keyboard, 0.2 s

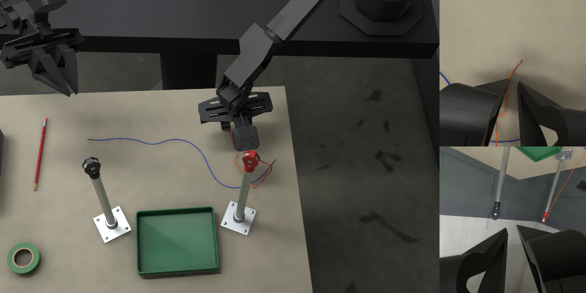R -219 889 552, 59 13 -79, 68 45 58, 14. L 79 1158 624, 2 100 1, 98 -2 20, 13. Camera 1178, 4 89 45, 100 -4 0

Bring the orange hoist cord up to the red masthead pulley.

L> a3 s3 q1
